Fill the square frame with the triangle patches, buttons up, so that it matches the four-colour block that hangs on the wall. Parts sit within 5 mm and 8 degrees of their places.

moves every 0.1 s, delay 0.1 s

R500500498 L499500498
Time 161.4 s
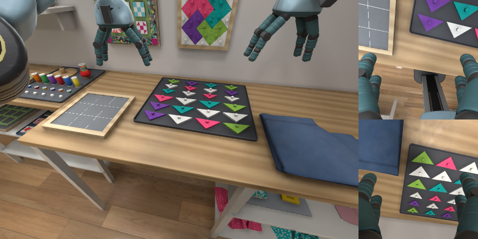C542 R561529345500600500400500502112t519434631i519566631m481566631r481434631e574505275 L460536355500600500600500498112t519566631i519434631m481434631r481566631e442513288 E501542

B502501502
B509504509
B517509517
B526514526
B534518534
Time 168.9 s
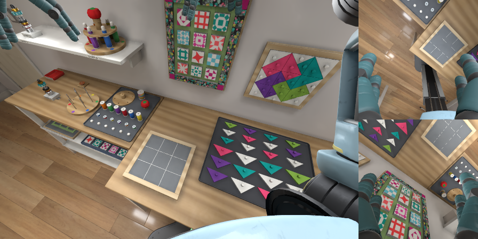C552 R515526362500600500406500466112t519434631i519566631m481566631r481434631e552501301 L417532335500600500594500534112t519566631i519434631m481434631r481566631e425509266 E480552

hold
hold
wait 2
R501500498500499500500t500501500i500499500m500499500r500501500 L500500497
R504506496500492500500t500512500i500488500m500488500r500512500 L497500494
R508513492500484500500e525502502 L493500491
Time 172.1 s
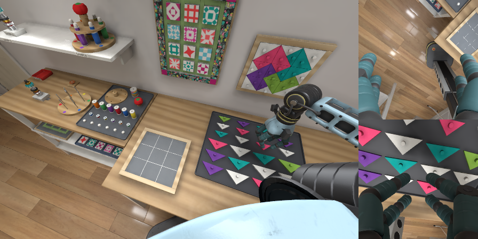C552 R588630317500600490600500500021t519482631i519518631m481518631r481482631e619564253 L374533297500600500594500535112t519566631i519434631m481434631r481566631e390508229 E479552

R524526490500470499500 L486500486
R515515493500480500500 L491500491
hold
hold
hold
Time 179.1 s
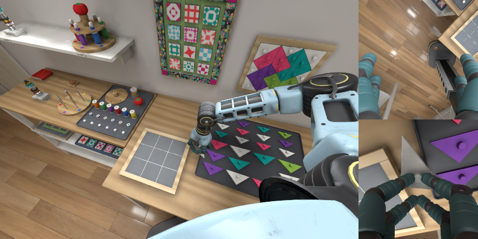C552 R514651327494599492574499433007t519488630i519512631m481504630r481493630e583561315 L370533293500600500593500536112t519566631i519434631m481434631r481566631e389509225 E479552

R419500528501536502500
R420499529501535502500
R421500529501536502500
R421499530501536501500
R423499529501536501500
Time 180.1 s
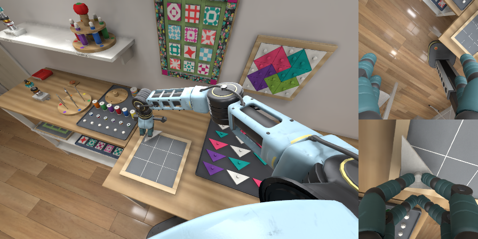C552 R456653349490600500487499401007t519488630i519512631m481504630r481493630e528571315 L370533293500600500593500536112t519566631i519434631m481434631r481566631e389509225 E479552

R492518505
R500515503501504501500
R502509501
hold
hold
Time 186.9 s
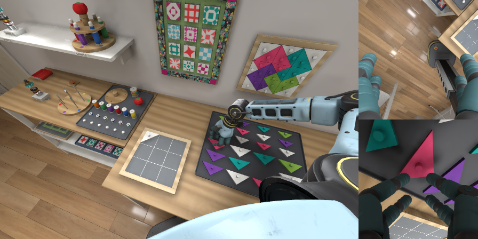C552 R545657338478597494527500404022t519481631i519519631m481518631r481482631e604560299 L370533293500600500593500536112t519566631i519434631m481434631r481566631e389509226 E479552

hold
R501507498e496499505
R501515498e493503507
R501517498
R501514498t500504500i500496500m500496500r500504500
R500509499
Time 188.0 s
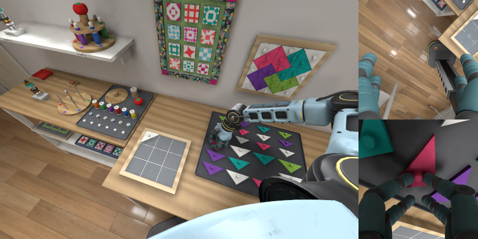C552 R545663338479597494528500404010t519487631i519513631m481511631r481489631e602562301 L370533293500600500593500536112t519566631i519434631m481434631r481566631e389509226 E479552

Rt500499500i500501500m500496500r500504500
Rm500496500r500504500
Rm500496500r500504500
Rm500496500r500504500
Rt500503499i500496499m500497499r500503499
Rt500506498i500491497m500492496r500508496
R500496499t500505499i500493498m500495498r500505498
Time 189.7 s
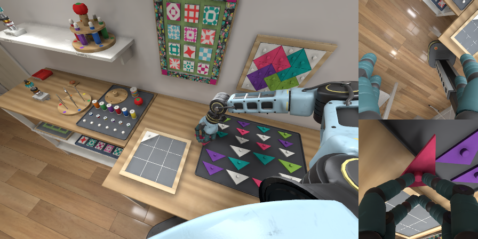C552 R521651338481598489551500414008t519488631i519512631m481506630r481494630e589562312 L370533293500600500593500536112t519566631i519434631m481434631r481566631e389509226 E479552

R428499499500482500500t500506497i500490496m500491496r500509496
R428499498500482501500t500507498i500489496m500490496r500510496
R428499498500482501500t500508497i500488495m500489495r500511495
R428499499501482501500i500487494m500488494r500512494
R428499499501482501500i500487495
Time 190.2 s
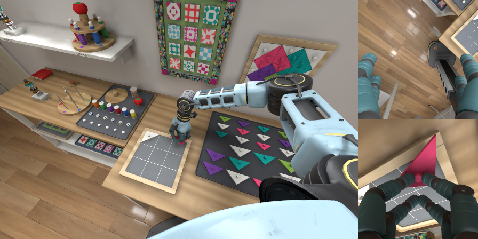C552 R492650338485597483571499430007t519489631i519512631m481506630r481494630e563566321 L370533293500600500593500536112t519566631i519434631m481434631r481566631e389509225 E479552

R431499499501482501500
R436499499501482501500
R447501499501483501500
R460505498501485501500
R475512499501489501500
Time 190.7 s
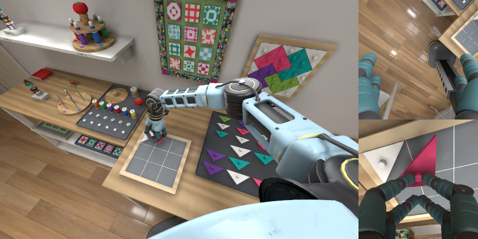C552 R465651338489597480587500452007t519489631i519512631m481506630r481494630e537570319 L370533293500600500593500536112t519566631i519434631m481434631r481566631e389509225 E479552

R488518499
R496517500
R500511500
hold
hold
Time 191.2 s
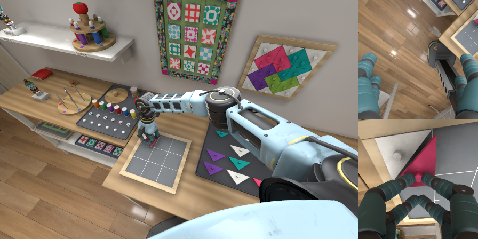C552 R461656338490597480590500456007t519489631i519512631m481506630r481494630e530574316 L370533293500600500593500535112t519566631i519434631m481434631r481566631e389509225 E479552

hold
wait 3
R503499500
hold
hold
hold
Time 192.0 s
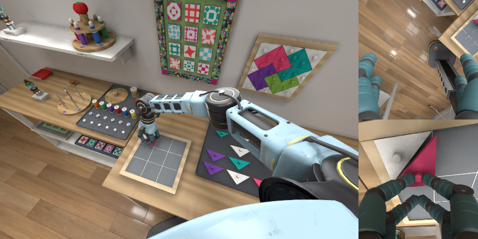C552 R462657338490597480590500456007t519489631i519512631m481506630r481494630e531574316 L370533293500600500593500536112t519566631i519434631m481434631r481566631e389509225 E479552

R502500498499498499500
R502501498498496499500
R502502498498496499500
R502503499
R501504499
R501506499
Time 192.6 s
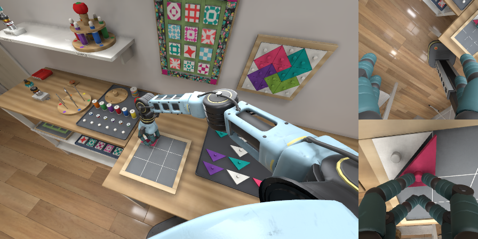C552 R462658338492597478591499460007t519489631i519512631m481506630r481494630e529575315 L370533293500600500593500536112t519566631i519434631m481434631r481566631e389509225 E479552

R501506500
R501505501t500506498i500490496m500491496r500509496
Rt500502499i500497499m500497499r500503499
R500501500t500499500i500501500m500501500r500499500
R501499500t500497500i500503500m500503500r500497500
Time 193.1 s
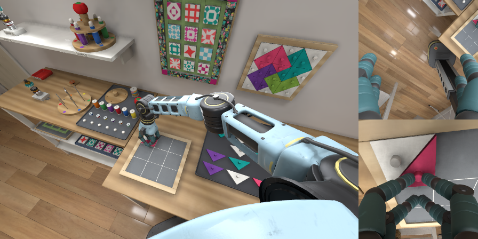C552 R462660338492597478592498460009t519488631i519513631m481507631r481493631e527576314 L370533293500600500593500536112t519566631i519434631m481434631r481566631e389509225 E479552

R501497500t500495500i500505500m500505500r500495500
Rt500492500i500508500m500510500r500490500
R502497499t500496500i500504500r500490500
Rm500507500
Ri500499500
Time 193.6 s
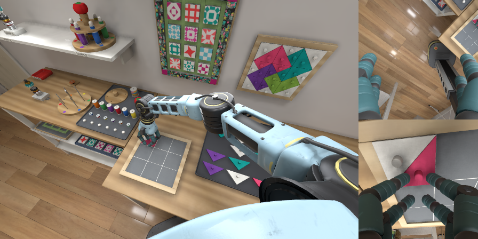C552 R462659338492597478592499460022t519481631i519519631m481517631r481483631e527576314 L370533293500600500593500536112t519566631i519434631m481434631r481566631e389509225 E479552

Rm500502500
hold
R501496499
R501490499
R506484499500499500500
R514480499501497500500
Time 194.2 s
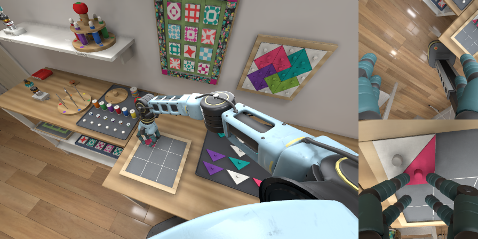C552 R462657338492597478592499460021t519481631i519519631m481518631r481482631e528574315 L370533293500600500593500536112t519566631i519434631m481434631r481566631e389509225 E479552

R527482500501494500500
R541488500501492500500
R555494500501490499500
R566498500502489499500
R572499500502489499500e560486508
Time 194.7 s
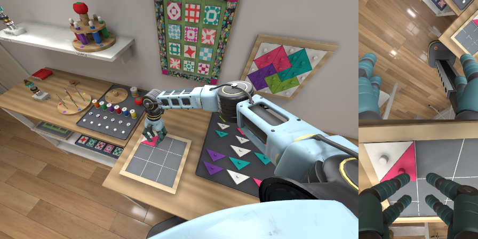C552 R475652339494598479595499468021t519481631i519519631m481518631r481482631e546570321 L370533293500600500593500536112t519566631i519434631m481434631r481566631e389509225 E479552

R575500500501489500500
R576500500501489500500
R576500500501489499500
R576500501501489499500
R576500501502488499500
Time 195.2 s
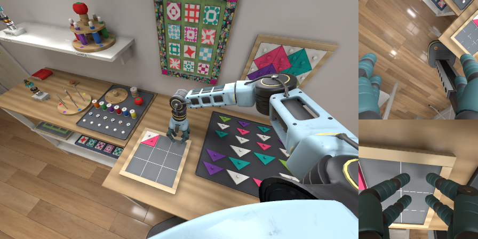C552 R504652339497598482599500483021t519481631i519519631m481518631r481482631e571565320 L370533293500600500593500536112t519566631i519434631m481434631r481566631e389509225 E479552

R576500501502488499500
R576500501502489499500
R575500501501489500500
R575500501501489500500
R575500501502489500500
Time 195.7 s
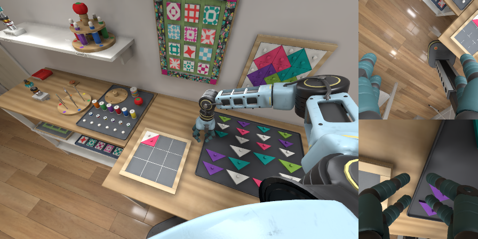C552 R537653340500599484600500500021t519481631i519519631m481518631r481482631e592561310 L370533293500600500593500536112t519566631i519434631m481434631r481566631e389509225 E479552

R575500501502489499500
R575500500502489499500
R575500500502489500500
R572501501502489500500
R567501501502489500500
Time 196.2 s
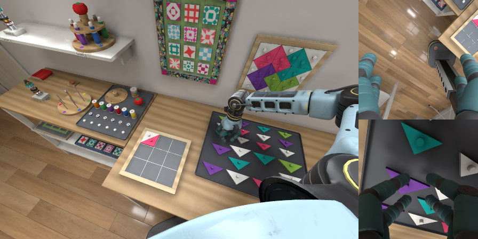C552 R564653341502599487599500514021t519481631i519519631m481518631r481482631e606558297 L370533293500600500593500536112t519566631i519434631m481434631r481566631e389509226 E479552

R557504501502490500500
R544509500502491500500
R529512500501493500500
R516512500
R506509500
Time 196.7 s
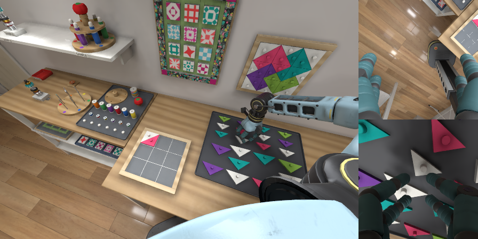C552 R583656342502599489596501527021t519481631i519519631m481518631r481482631e610557291 L370533293500600500593500536112t519566631i519434631m481434631r481566631e388509226 E479552

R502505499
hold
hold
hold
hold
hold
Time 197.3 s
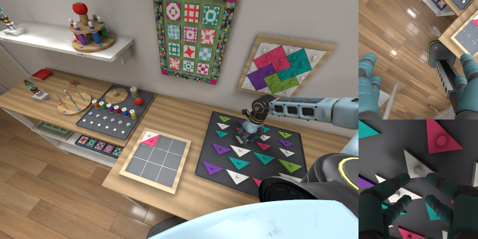C552 R584658341503599489596500527021t519481631i519519631m481518631r481482631e610557292 L370533293500600500593500536112t519566631i519434631m481434631r481566631e388509226 E479552

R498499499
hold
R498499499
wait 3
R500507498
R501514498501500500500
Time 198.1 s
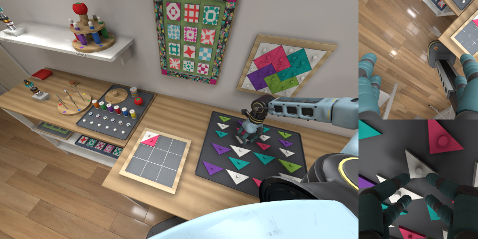C552 R583658341503599489596500527021t519481631i519519631m481518631r481482631e610558292 L370533293500600500593500536112t519566631i519434631m481434631r481566631e388509226 E479552

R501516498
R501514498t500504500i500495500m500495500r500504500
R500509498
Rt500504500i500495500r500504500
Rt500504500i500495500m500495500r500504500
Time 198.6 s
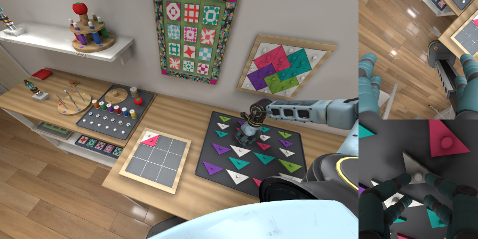C552 R584663341503599490596500527014t519485631i519515631m481515631r481485631e608559294 L370533293500600500593500536112t519566631i519434631m481434631r481566631e388509226 E479552

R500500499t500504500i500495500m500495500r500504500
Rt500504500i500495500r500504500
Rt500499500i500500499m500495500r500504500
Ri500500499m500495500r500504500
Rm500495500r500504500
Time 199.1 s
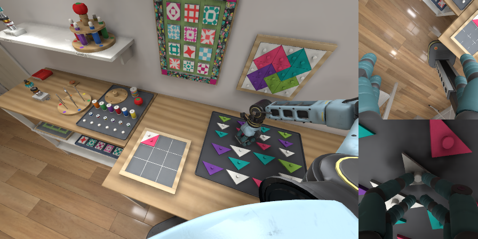C552 R584663341503599490596500527010t519486631i519513632m481509631r481490631e608559294 L370533293500600500593500536112t519566631i519434631m481434631r481566631e389509226 E479552

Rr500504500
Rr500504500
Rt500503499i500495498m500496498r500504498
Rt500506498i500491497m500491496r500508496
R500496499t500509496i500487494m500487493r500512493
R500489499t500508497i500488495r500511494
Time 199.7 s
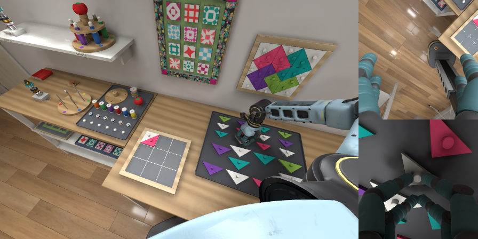C552 R584663341503599490596500527008t519487631i519511630m481505631r481493631e608559294 L370533293500600500593500536112t519566631i519434631m481434631r481566631e389509226 E479552

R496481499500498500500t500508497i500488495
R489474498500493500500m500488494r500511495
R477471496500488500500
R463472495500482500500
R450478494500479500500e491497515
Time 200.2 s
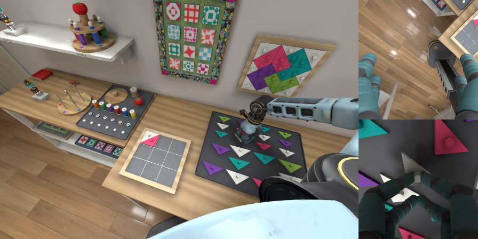C552 R578654340504599491593500538007t519487630i519511630m481505630r481493630e610557292 L370533293500600500593500536112t519566631i519434631m481434631r481566631e388509226 E479552

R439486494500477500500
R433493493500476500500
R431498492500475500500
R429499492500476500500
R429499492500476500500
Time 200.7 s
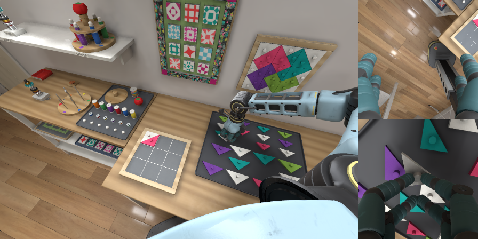C552 R555651339507599492577499563007t519487630i519511630m481505630r481493630e601558302 L370533293500600500593500536112t519566631i519434631m481434631r481566631e389509226 E479552

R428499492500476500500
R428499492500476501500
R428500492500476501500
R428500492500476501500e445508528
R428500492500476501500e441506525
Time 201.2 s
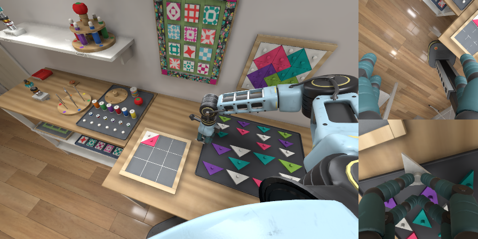C552 R526651336509599495552499585007t519487630i519511630m481505630r481493630e583562316 L370533293500600500593500536112t519566631i519434631m481434631r481566631e389509226 E479552

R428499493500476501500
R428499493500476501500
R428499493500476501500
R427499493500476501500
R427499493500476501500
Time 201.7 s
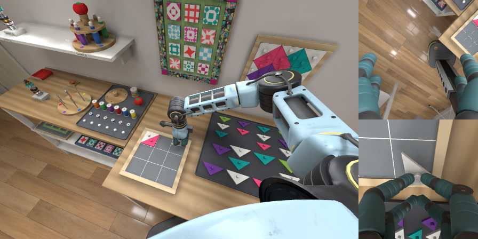C552 R497651334511599498521500598007t519487630i519511630m481505630r481493630e557565322 L370533293500600500593500536112t519566631i519434631m481434631r481566631e389509225 E479552

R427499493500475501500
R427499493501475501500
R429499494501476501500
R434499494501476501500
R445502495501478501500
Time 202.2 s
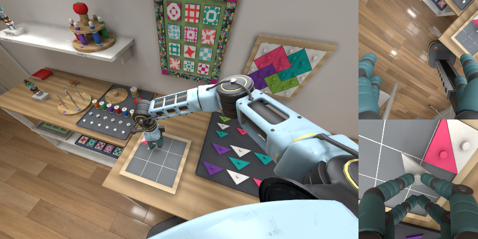C552 R468651332511599501487501599007t519487630i519511630m481505630r481493630e530568317 L370533293500600500593500536112t519566631i519434631m481434631r481566631e389509225 E479552

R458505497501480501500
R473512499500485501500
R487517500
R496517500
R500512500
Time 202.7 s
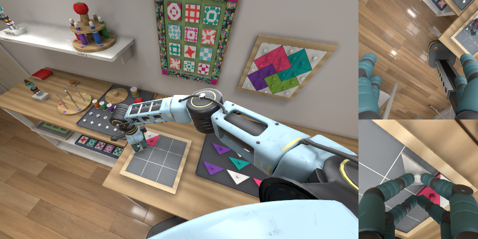C552 R453656331510599503465501594007t519487630i519511630m481505630r481493630e517572309 L370533293500600500593500536112t519566631i519434631m481434631r481566631e389509225 E479552

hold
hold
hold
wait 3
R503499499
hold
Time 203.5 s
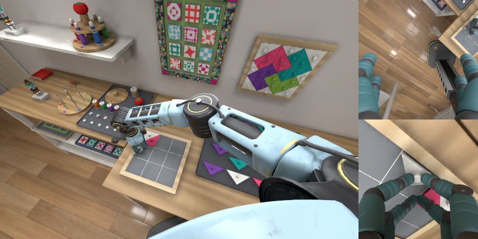C552 R453658331510599503465501594007t519487630i519511630m481505630r481493630e516573309 L370533293500600500593500536112t519566631i519434631m481434631r481566631e389509225 E479552

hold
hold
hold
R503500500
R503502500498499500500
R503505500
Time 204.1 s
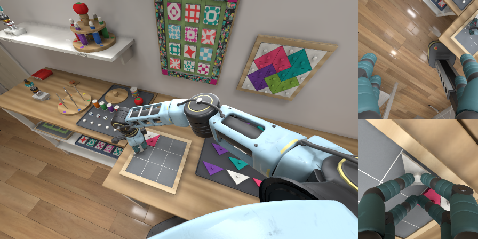C552 R454658331510599502465501594007t519487630i519511630m481505630r481493630e516573309 L370533293500600500593500536112t519566631i519434631m481434631r481566631e389509225 E479552

R502506500
R501506501
R500504502t500506498i500491496m500491496r500509496
R500503501t500502500i500497499m500497499r500503499
Rt500499500i500501500m500501500r500499500
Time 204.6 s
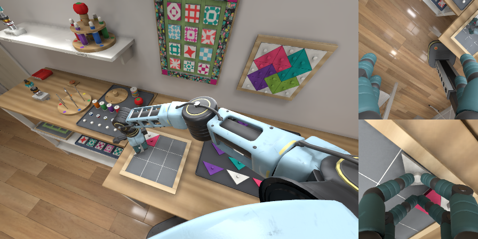C552 R454660332510600501464502593009t519487631i519511630m481505631r481493631e515575307 L370533293500600500593500536112t519566631i519434631m481434631r481566631e389509225 E479552

R501499499t500497500i500503500m500503500r500497500
R501497499t500495500i500505500m500505500r500495500
Rt500493500i500507500m500511500r500491500
Rt500497500i500505500m500511500r500491500
R502498499
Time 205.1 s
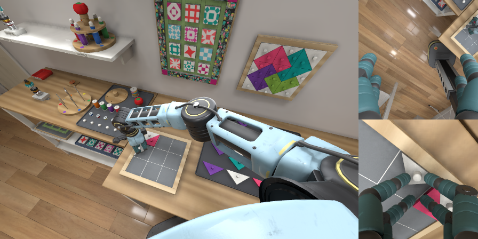C552 R453660332510600501464502593021t519480631i519518631m481514631r481485631e515575307 L370533293500600500593500536112t519566631i519434631m481434631r481566631e389509225 E479552

hold
hold
hold
R502493499
R503487499
R509481501500502500500
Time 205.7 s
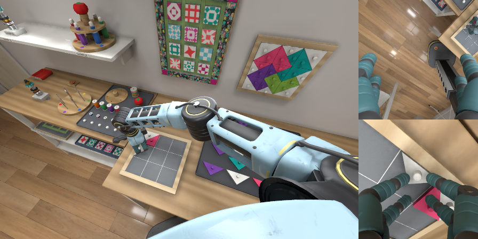C552 R453659332510600501464502593022t519481631i519519631m481519631r481482631e516574308 L370533293500600500593500536112t519566631i519434631m481434631r481566631e389509225 E479552

R518480503500504500500
R533485505500507500500
R546491507500509500500
R559496509500510500500
R566498510500511500500
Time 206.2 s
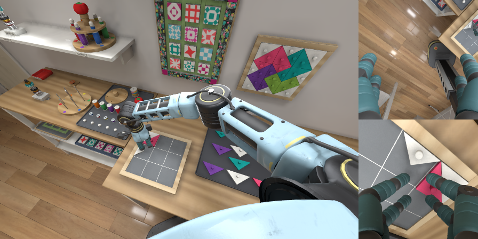C552 R466653334510600501473501596022t519481631i519519631m481519631r481481631e530569317 L370533293500600500593500536112t519566631i519434631m481434631r481566631e389509225 E479552

R571499511500511500500
R572500512500511500500
R573500512500511499500
R573500512500511499500
R573500512500511499500
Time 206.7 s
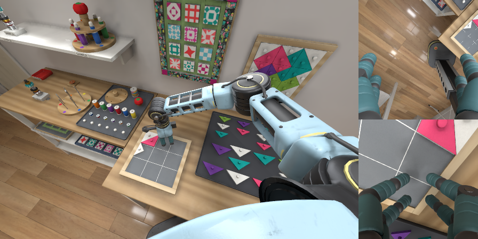C552 R491653339509600501486501599022t519481631i519519631m481519631r481481631e556565322 L370533293500600500593500535112t519566631i519434631m481434631r481566631e389509225 E479552

R573500512499511499500
R572500512499511499500
R572500512500511499500
R572500511500510500500e550489483
R572500511500510500500
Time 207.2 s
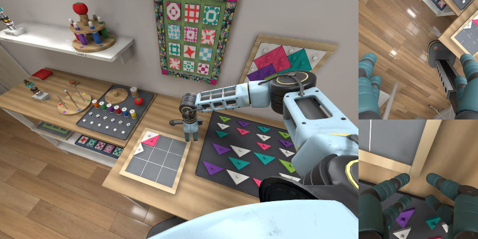C552 R519653344510600499501501600022t519481631i519519631m481519631r481481631e579562317 L370533293500600500593500536112t519566631i519434631m481434631r481566631e389509225 E479552

R571499511500511499500
R571499512500511499500
R571499512500511499500
R571500512500510499500
R571500512501510499500
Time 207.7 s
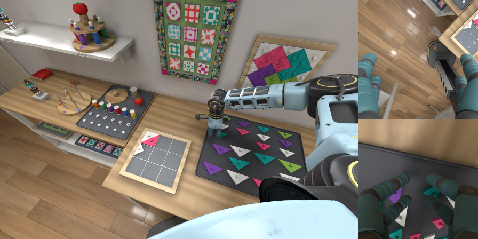C552 R548653349509600498516501599022t519481631i519519631m481519631r481481631e596559308 L370533293500600500593500536112t519566631i519434631m481434631r481566631e389509225 E479552

R570500512501511499500
R571499512501511499500
R569499511500511499500
R565500510500510500500
R559502509500510499500
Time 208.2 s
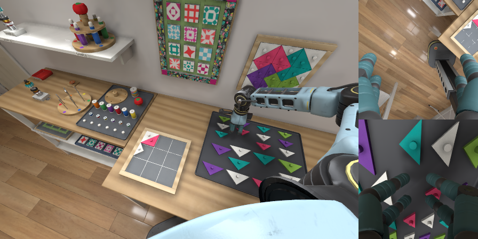C552 R578653354509599496532501595022t519481631i519519631m481519631r481481631e604558299 L370533293500600500593500536112t519566631i519434631m481434631r481566631e388509226 E479552

R547506508501509499500
R534510505501508499500
R520512502
R510510501
hold
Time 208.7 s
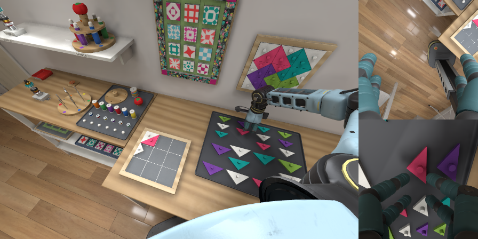C552 R591656357509599496540500592022t519481631i519519631m481519631r481481631e605559298 L370533293500600500593500536112t519566631i519434631m481434631r481566631e388509226 E479552

R500503499
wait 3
R500499499
hold
R499499499
hold
hold
R499499499
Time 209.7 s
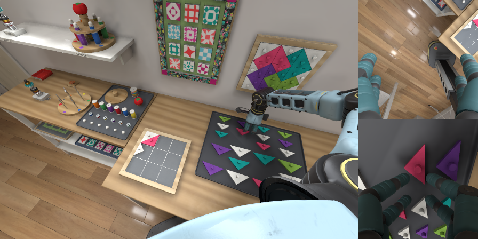C552 R592658357510599496541500591022t519481631i519519631m481519631r481481631e605559298 L370533293500600500593500536112t519566631i519434631m481434631r481566631e388509226 E479552

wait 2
R499507498
R499513498
R499516498
R499513499t500504500i500496500m500495500r500504500e492503509
R500508499
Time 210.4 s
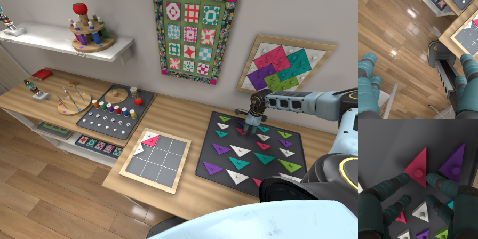C552 R591662356510599496541500591020t519482631i519518631m481518631r481482631e603561300 L370533293500600500593500536112t519566631i519434631m481434631r481566631e388509226 E479552

R500504500t500504500
Rt500504500i500496500m500495500r500504500
Rt500504500i500496500m500495500r500504500
Rt500504500
Rt500500501i500501500m500495500r500504500
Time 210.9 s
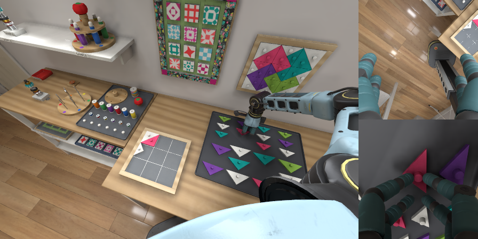C552 R591663357510599496541500591010t519488631i519513631m481511631r481488631e602560301 L370533293500600500593500536112t519566631i519434631m481434631r481566631e388509226 E479552

Rt500499500i500501500m500495500r500504500
Rr500504500
Rm500496500r500504500
Rr500504500
Rm500499500r500502500
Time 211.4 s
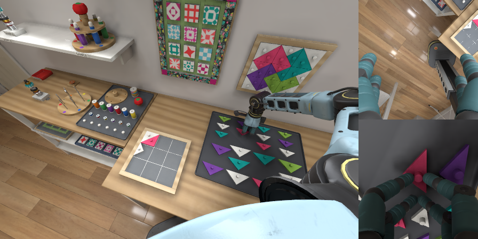C552 R591663357510599496541500591012t519487631i519514631m481506632r481492631e602560301 L370533293500600500593500536112t519566631i519434631m481434631r481566631e388509226 E479552

Rt500504499i500495498m500494497r500505498
R500496498t500505500i500495500m500498500r500504500
R500489498t500502501i500499501
R496481498t500502499i500496499m500494498r500505498
R488474497t500505497i500490496m500489495r500510495
R475471494t500507496i500486494m500485492r500513493
